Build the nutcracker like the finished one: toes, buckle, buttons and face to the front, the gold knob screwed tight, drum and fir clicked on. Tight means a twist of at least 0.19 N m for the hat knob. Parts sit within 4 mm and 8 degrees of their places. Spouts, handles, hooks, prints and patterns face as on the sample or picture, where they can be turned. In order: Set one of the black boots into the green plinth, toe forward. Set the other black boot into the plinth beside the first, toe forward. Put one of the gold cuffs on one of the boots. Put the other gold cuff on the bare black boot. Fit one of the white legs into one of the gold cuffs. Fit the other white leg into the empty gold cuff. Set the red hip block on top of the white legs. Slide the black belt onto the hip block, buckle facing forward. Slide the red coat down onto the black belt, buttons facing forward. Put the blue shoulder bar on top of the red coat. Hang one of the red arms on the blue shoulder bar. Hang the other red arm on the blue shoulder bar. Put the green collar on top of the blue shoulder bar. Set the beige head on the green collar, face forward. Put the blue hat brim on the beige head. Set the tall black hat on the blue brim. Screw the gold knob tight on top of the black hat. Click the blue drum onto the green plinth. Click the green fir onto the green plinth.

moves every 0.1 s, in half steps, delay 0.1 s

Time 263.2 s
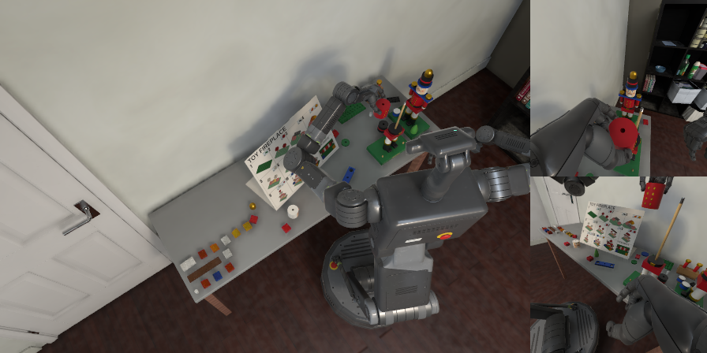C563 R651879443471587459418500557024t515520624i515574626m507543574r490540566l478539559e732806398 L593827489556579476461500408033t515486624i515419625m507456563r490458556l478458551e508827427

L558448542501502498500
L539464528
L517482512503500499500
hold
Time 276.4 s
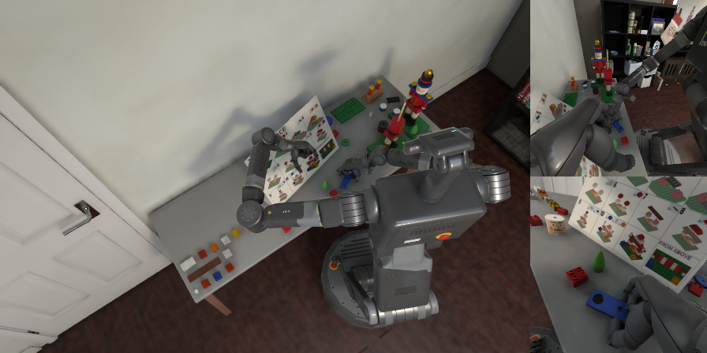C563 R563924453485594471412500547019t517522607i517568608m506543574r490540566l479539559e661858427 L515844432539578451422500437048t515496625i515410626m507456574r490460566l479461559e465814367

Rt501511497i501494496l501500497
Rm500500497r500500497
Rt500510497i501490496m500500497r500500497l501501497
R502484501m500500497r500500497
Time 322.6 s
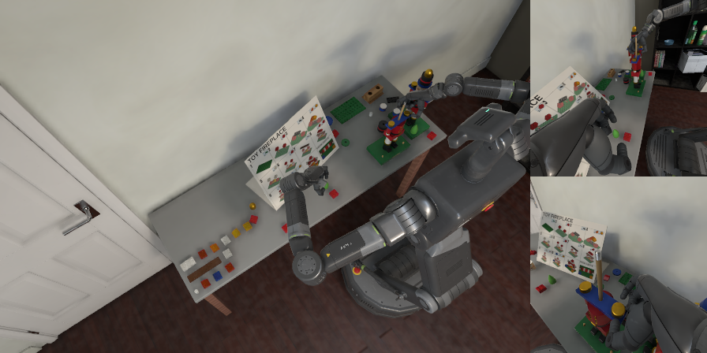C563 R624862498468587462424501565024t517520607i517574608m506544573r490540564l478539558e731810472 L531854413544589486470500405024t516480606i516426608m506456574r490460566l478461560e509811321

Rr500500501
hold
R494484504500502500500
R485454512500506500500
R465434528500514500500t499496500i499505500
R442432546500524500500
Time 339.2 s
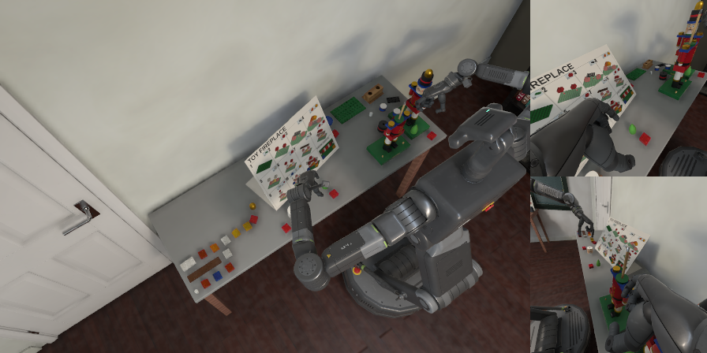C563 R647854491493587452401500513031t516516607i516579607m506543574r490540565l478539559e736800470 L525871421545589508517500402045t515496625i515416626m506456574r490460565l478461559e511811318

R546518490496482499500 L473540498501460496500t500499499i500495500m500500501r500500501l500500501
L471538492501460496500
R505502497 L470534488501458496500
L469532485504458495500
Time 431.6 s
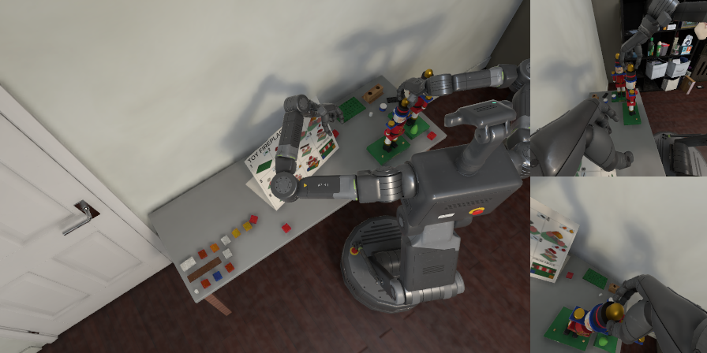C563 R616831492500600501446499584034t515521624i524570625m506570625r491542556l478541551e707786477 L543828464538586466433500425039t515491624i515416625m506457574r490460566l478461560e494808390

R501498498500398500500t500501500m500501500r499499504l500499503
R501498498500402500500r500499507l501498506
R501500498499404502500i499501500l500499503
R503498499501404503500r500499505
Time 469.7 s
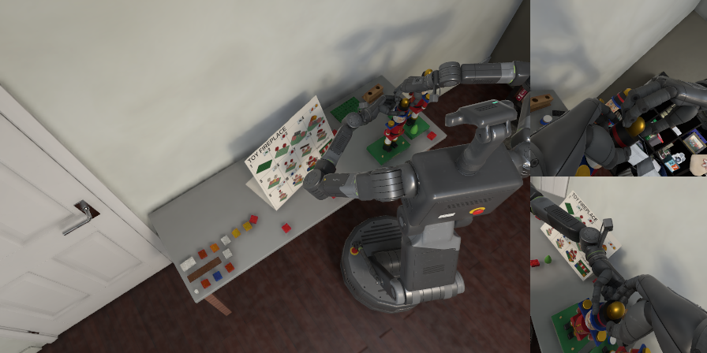C563 R616832492499600501411499546038t515520624i524573625m507573625r490539564l479538558e717783473 L615841493598507480479500402026t515482624i514427625m506455563r490457555l478458550e524850412

hold
hold
Rr500501501l500501501
hold
R499498496
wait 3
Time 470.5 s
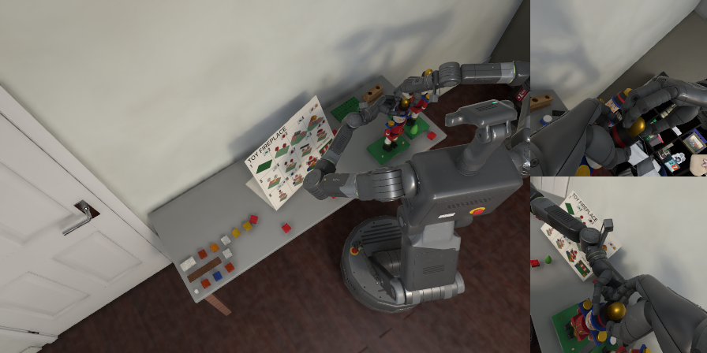C563 R616832492499600501411499545038t515520624i524573625m507573625r490540566l478539560e716783473 L615841493598507480479500402026t515482624i514427625m506455563r490457555l478458550e524850412

R500498500500486500500t500502500i500499500m500499500
R499498502500472500500t500508499i500496499m499496499r500500499l501500499
R499498502500464500500t500505500i500495500m500495500r499500500l501500500
R501498498500464500500t500504500i500495500m500495500r500500501
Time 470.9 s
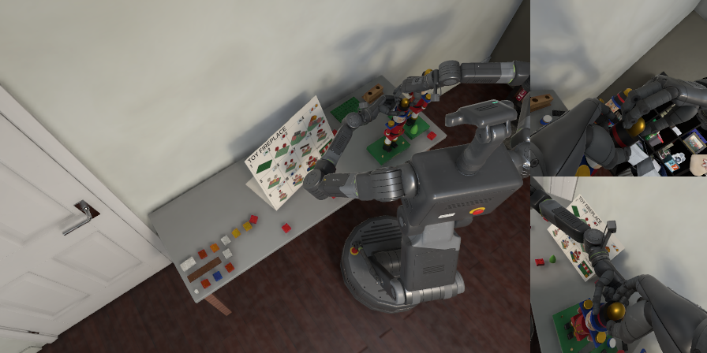C563 R616832492499600501407499538035t515522624i524572625m507572625r490540566l478539560e717784473 L615841493598507480479500402026t515482624i514427625m506455563r490457555l478458550e524850412

R501496498502472501500t500498500m500496500r500500501
R501498498500482500500i500495500m500495500
Ri500495500m500495500
R501498498500502500500i500495500m500501500
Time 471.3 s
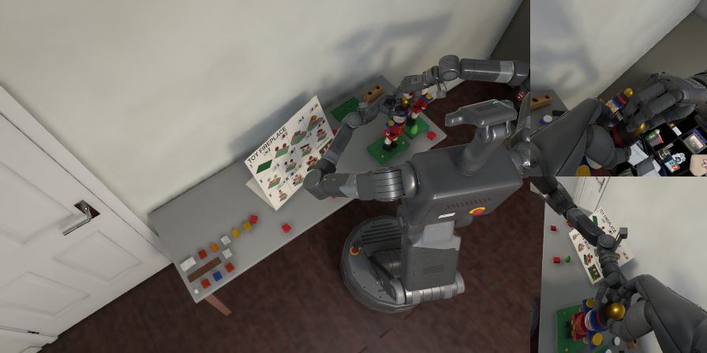C563 R615832492499600501402499519028t516524624i524567625m506567625r490540566l479539560e716786473 L615841493598507480479500402026t515482624i514427625m506455563r490457555l478458550e524850412

R501498498500514500500t500501500i500499500m500499499
R503498499500526500500t501514497i499494498m499493497r500500498l500500499
R503498497500544500500t502524493i498489496m499487495r500500497l500500497e499476497
R503498497500562500500t502521494i498490496m499489496
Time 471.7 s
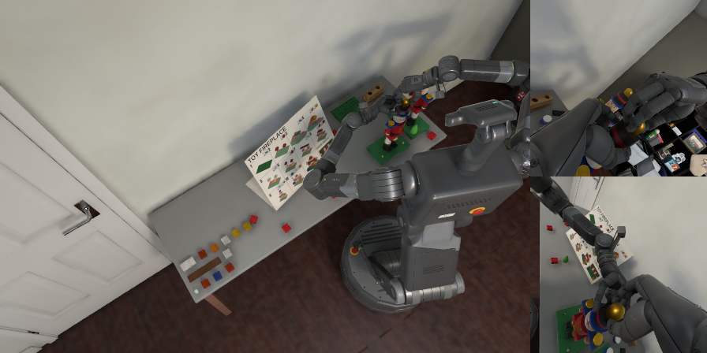C563 R615832492499600501404499526026t515524624i524564625m506565625r490540566l479539560e716785473 L615841493598507480480500402026t515482624i514427625m506455563r490457555l478458550e524850412

R501498496500582500500t503520495i498489497m500488496r500500497e481482506
R501498498500596500500t504521495r500500497l501501497
R501498498499608502500t505521494i498489497
R500498500499614502500t506524492i498488496m499486494r500500497 Lt502477495
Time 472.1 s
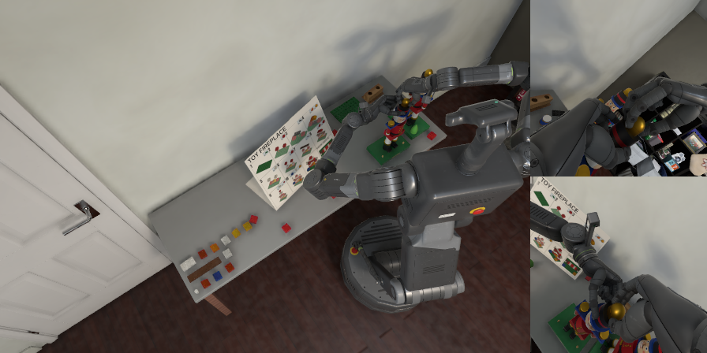C563 R616832492500600501428499570022t513527624i524563625m506565625r490540562l479539556e713781474 L615841493598507479479500402026t515482624i514427625m506455563r490457555l478458550e524850412

R501498498499604502500t507527490i498487495m499484493r500500497l500500498e411476519
R501498498500582500500t507528490i497486495l500500498
R503496499500558500500t508528490i497486495m499483493r500501497l500500498
R505496497500542500500t509528490l500501498
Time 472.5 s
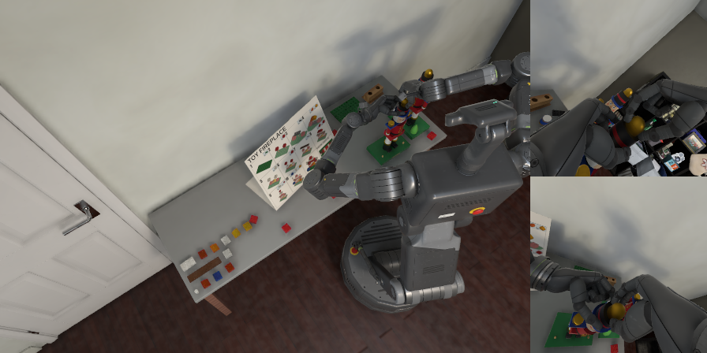C563 R615832492499600501486499599022t512527624i524562625m506565625r490540559l479540553e698778478 L615841493598506479479500402026t514482624i514427625m506455563r490457555l478458550e524850412

R505498497500526500500
R503498497498516499500
R503498499498508499500t511527490i498487495m500484493r499501499l500501499
hold
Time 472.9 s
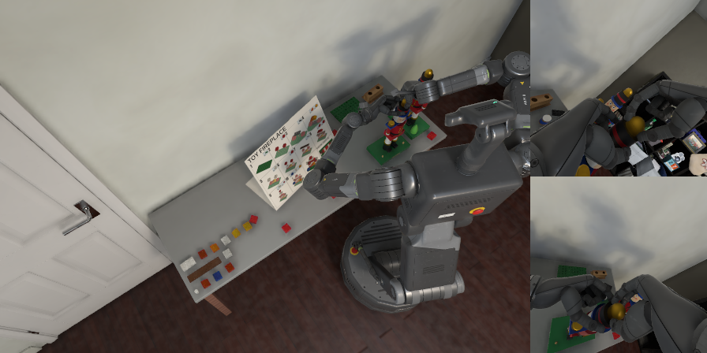C563 R615832492499600501507499600021t511527624i524562625m505565625r490541557l478541551e693778478 L615841493598506479479500402026t514482624i514427625m506455563r490457555l478458550e524850412

hold
Rt511526491i497488496r500502499
hold
hold
hold
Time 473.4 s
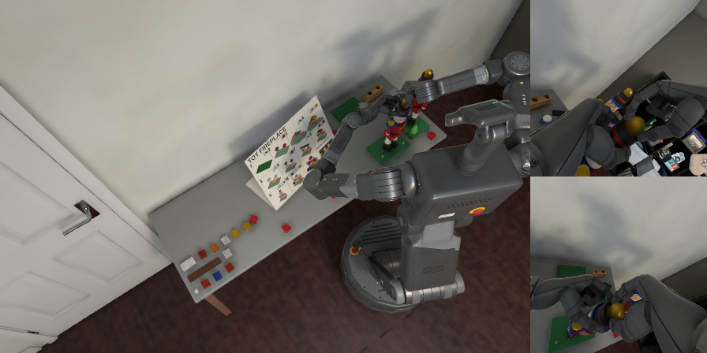C563 R615832492499600501508499600022t512527624i524562625m507565625r490543556l478542551e692778478 L615841493598507479479500402026t514482624i514427625m506455563r490457555l478458550e524850412

Rt508517495i498492497m499490496
Rt502504499i500498499m500498499
Rt500499500i500501500m500501500
Rt500499500i500501500m500501500
Rt501498500i500502500m500502500
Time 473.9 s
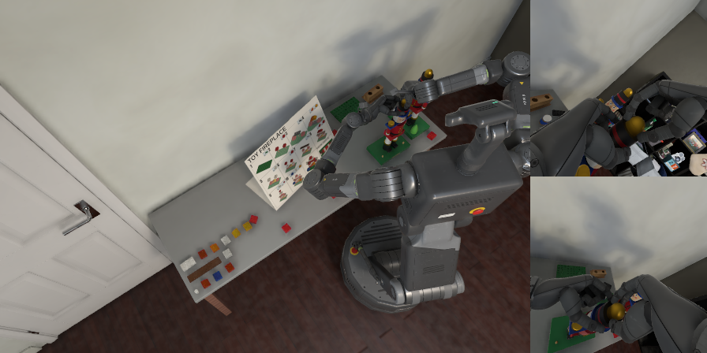C563 R615832492499600501508499600025t512525624i525563625m507566625r490543556l478542551e692778478 L615841493598507479479500402026t514482624i514427625m506455563r490457555l478458550e524850412

Rt501498500i500503500m500502500
Rt501494500i500508500m500506500r500499502l500499501
Rt502495500i499510500m500506500r500496504l501497503
Rt502497500i499508500r500499505l501498505
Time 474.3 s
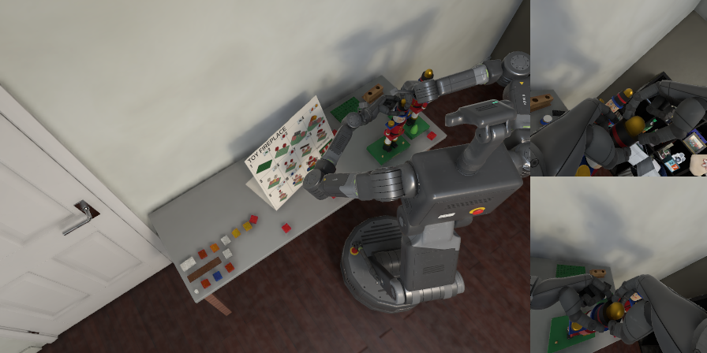C563 R616832492499600501509499600033t513521624i525569625m507570626r490543556l478541551e692778478 L614841493598507480479500402026t514482624i514427625m506455563r490457555l478458550e524850412

Ri499503500r500499503
Ri499499500r500500506l500500502
Rl500500503
Ri500499500r500499505
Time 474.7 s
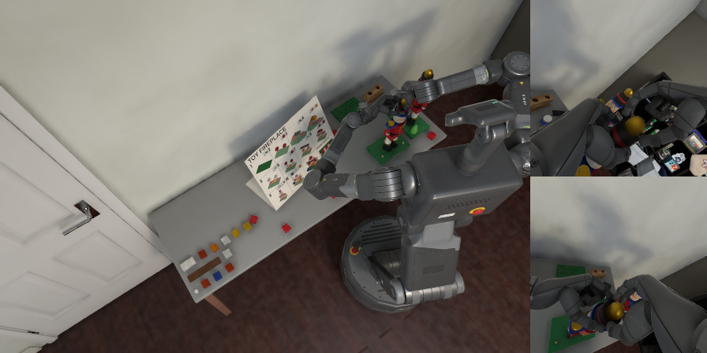C563 R616832492499600501509499600039t514520624i524574625m507574625r490541563l478539556e692778478 L614841493598507480480500402026t514482624i514427625m506455563r490457555l478458550e524850412

Rr500500502l500500503
Rr500500501
Rm500498500l501500502
R501498496500492500500t501502500i500499500
R501498496500482500500t501510499i499495499m499494498r500500499l501500499
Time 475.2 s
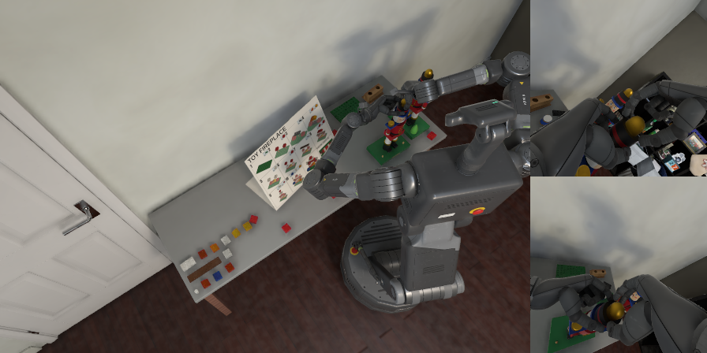C563 R616832492499600501508499600038t514520624i524573625m507573625r490540566l479539559e692778478 L614841493598507480480500402026t514482624i514427625m506455563r490457555l478458550e524850412

R503498497502462501500t501502501i500499500m500499500r500500501l500499500
R503498499502442501500t501508499i500496500m500496499r500500499l500500499
R504498499502426501500t500496501i500502501m500503501r500500501l500500501e568510487
R503496499500422500500t500499500i500500501m500500501
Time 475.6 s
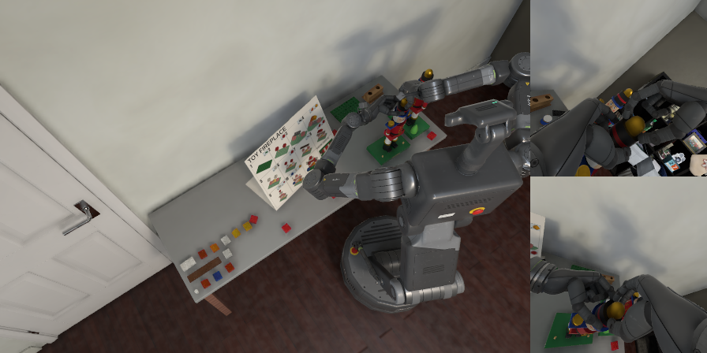C563 R615832492499600501479499598029t515526624i524570625m506569625r490540566l479539559e698779478 L614841493598506480480500402026t514482624i514427625m506455563r490457555l478458550e524850412

R503496499500434500500i500496500m500496500
R501498498500454500500i500494500m500495500
R501498498502474501500i500494500m500494500
R501498498500484500500i500494500m500495500
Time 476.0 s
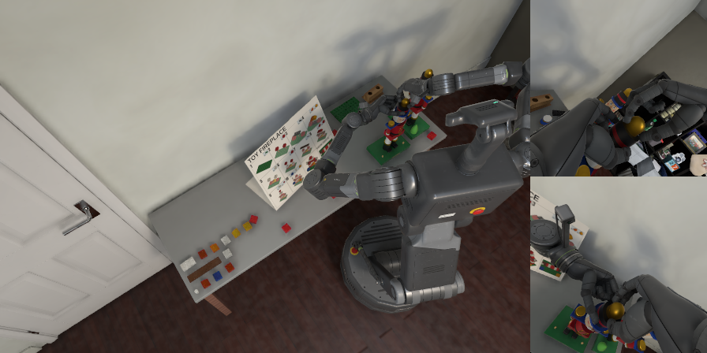C563 R616832492499600501443499582028t515524624i524566626m506566625r490540566l479539560e709781475 L615841493598507480479500402026t514482624i514428625m506455563r490457555l478458550e524850412

Rt500501500i500498500m500499500
Rt501513497i499493497m500495497r500500498l500500498
R501498496500508500500t502525493i498488496m499490495r500500497
R501498496500516500500t502529490i498485494m499486494l501500497
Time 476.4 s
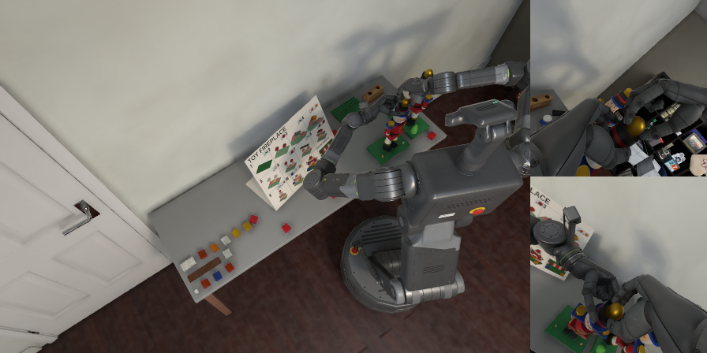C563 R616832492499600501439499579024t516525624i524564625m506564625r490540566l479539559e711781475 L615841493598507480479500402026t514482624i514428625m506455563r490457555l478458550e524850412

R501498498502528501500t501519495i498489497m500491497r500500497l501501497e477488505
R501498498500538500500r500500497
R501496498500556500500m500490496r500500497l500500498 Lt503476495i504524493
R501498498500570500500t506522493i498488496m499488495r500500497l500500498
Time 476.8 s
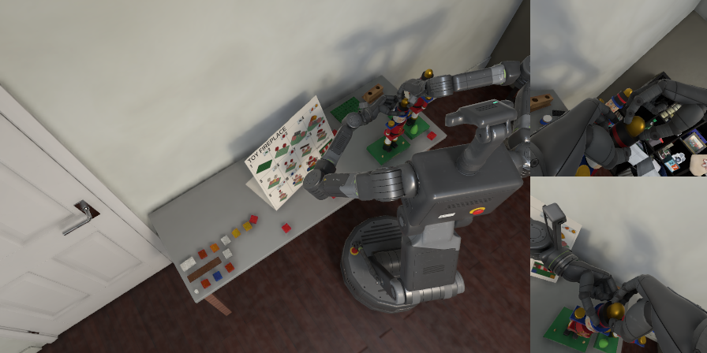C563 R616832492499600501456499590023t512527624i524564625m507565625r490540562l479540556e707780476 L615841493598507480479500402026t514482624i514428625m506455563r490457555l478458550e524850412

R503498499500570500500t508526491i498487495m499486494r500500497l500500498 Li504525492
R503498499500558500500t511528490i498487495m499485493l500501498e449488508 L498496499t502475494i503526492
R503498497500542500500t512528490r500501497l500501498 Lt502474494
R503496497500528500500l500501498
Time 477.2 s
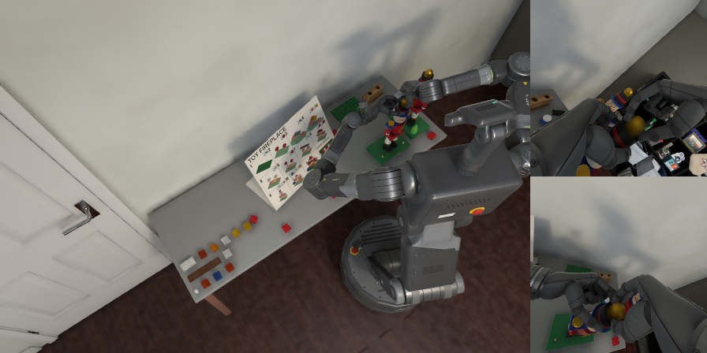C563 R615832492499600501497499600021t509527623i525562625m507565625r490540559l479540553e696778478 L615842493598506479479500402026t514482624i515428625m506455563r490457555l478458550e524850412

R505496497500518500500t514527490
R503496499500512500500 Lt503476495i504525493
Rt514528490r499501499l500501499
Lt503478495i504523493
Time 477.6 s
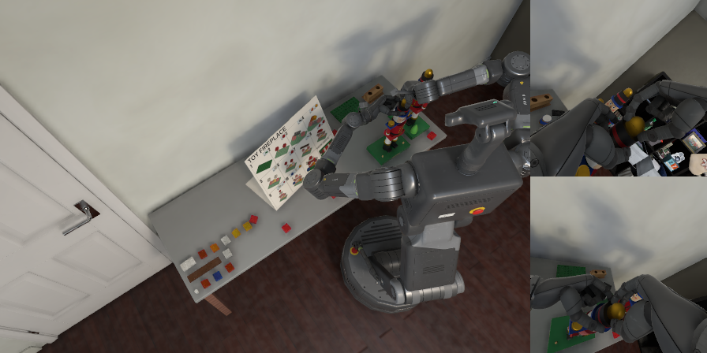C563 R615832492499600501508499600021t510527623i525562625m507565625r490541557l478541551e692777478 L615841493598507479479500402026t514482624i514428625m506455563r490457555l478458550e524850412

R503498497t515528490i497487495
Rr500502499 Lt503479496i504522494
Lt503477495i504523493
Lt503475494i504525492
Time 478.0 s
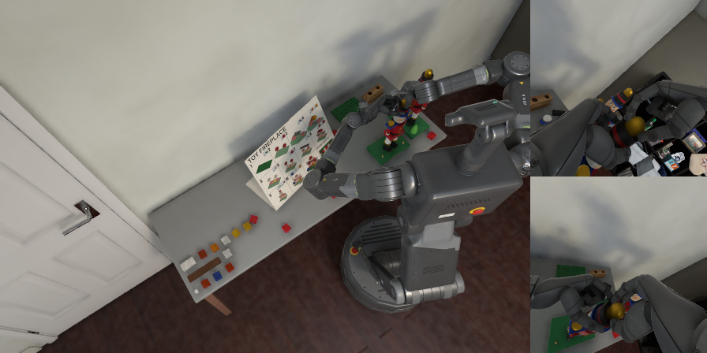C563 R616832492499600501508499600022t511527624i525563625m507565625r490542556l478542551e692778478 L615842493598507479479500402026t514482624i515428625m506455563r490457555l478458550e524850412

Rt515527489i496486495 Lt503474494i503526492
Lt503472493i503527491
Rt516528489
Lt503473494
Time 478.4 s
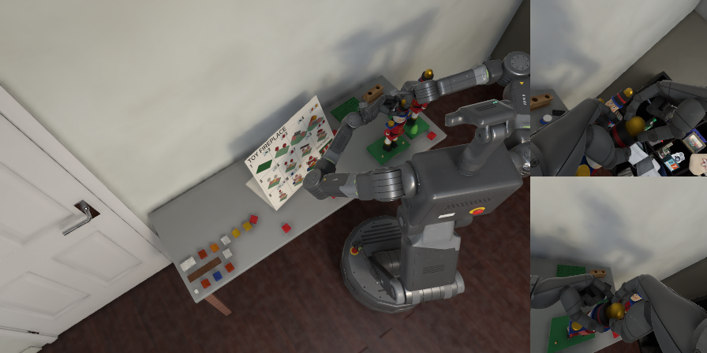C563 R616832492499600501508499600022t513527623i524563625m507565625r490543555l478542551e692778478 L615841493598507479479500402026t514482624i515428625m506455563r490457555l478458550e524850412

Lt503474494i504526492
Rt509519494i498490497m499490496 Lt503475495i504525493
Rt502505499i499497499m500498499 Lt503477495i503523493
Rt499499500i500501500m500501500
Rt500499500i500501500m500501500 Lt503478495i503522494
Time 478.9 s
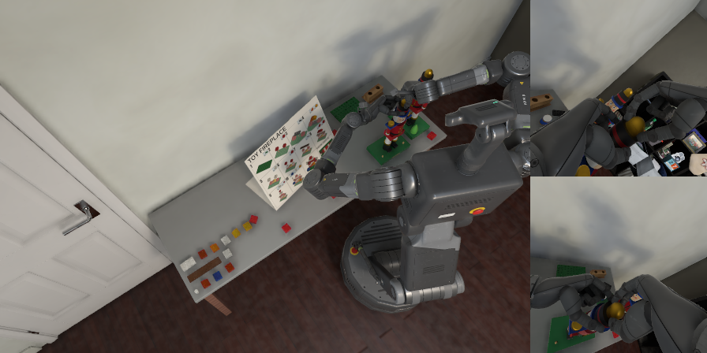C563 R616832492499600501508499600023t513527624i524564625m506565625r490543555l478542551e692778478 L614841493598507479479500402026t514482624i515428625m506455563r490457555l478458550e524850412

Rt501498500i500502500m500502500
Rt501498500i500502500m500502500
Rt502494500i499508500m500507500r500499502l500499501 Lt503477495
Ri499509500r500496503l501497503 Li503523494
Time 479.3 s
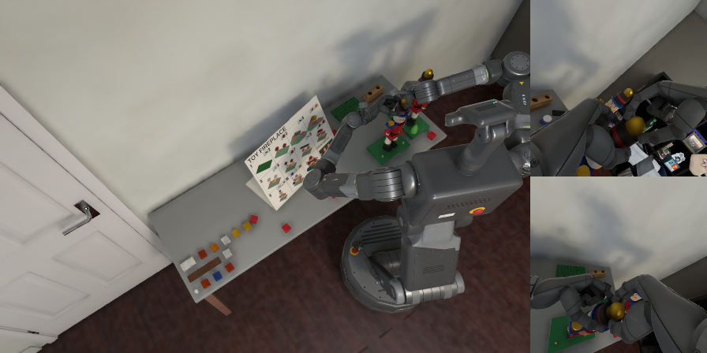C563 R616832492499600501508499600028t513524624i525566625m507568625r490543555l478542551e692778478 L614841493598506479479500402026t514482624i514428625m506455563r490457555l478458550e524850412

Rt501497501i499507500m500504500r500499505l500499504 Lt503476495
Rt501499501i500502500r500499504l501498505
Ri500499500r500500507l501499506 Lt503478496
Rt501501500r500499505 Lt503479496i504522494
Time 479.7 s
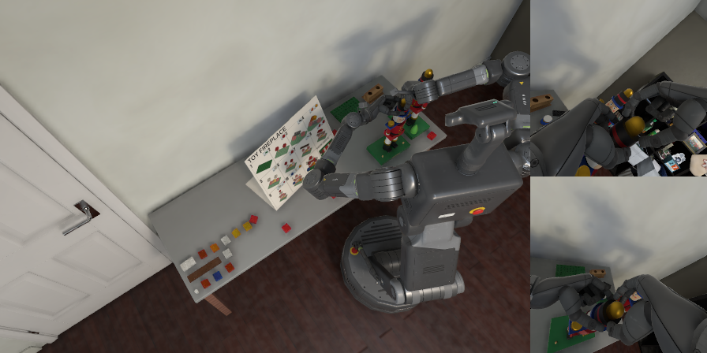C563 R616832492499600501509499600039t514520624i524575625m507573625r490541560l478540555e692778478 L614841493598507480480500402026t514482624i514427625m506455563r490457555l478458550e524850412

Rr500500504l500500503
Rr500500502 Lt503480496i504521495
Lt503478495i503522494
Lt503480496i503520495
Lt501491499i501509498
Lt500501500i500499500
Lt500501500
Lt500502500i500499500
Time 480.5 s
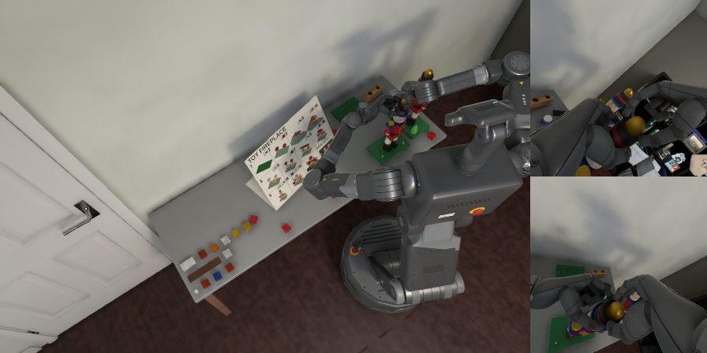C563 R616832492499600501509499600038t515520624i524573625m507573625r490540566l478539559e692778478 L614841493598507480480500402029t514484624i515426625m506455563r490457555l478458550e524850412

L501498498t500502500i500498500
Lt500504500i500496500
Lt501508500i501490500m500501505r500502504l500502504
Li500490500m500502507l500501503
Lm500501508r500502507l501502506
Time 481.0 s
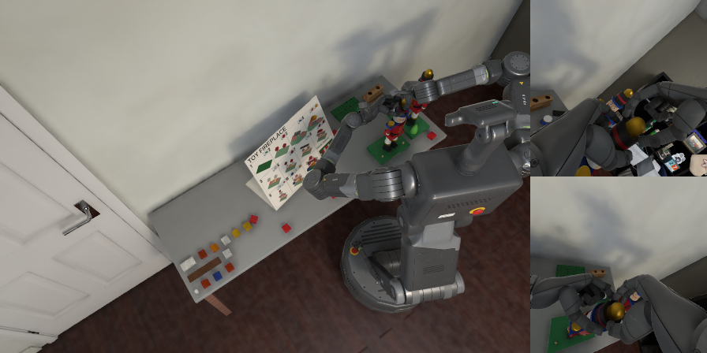C563 R616832492499600501509499600038t515520624i524573625m507573625r490540566l478539559e692778478 L614841493598506480480500402038t514490625i515419626m506456565r490458557l478459552e524850412

Lt500501500m500500506r500501504l501501502
Lm500500505l501502503
Lr500500502l501501503
Lr500500502
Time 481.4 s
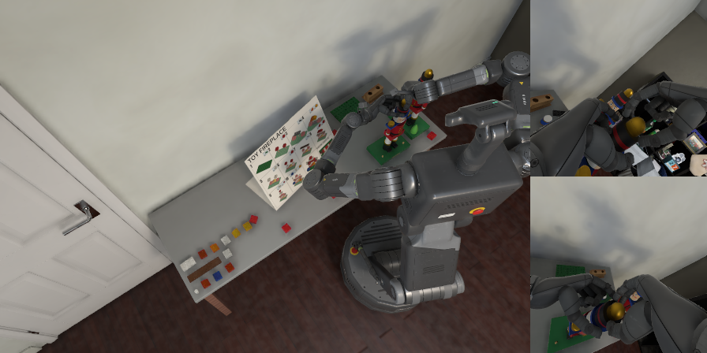C563 R616832492499600501509499600038t515520624i524573625m507573625r490540566l478539559e692778478 L614841493598507480480500402042t515492625i515414626m506456573r490459562l479461556e524850412

L501498498r500500502l500500502
L496498501r500500502l500500501
L487496502l500500501
L469496504
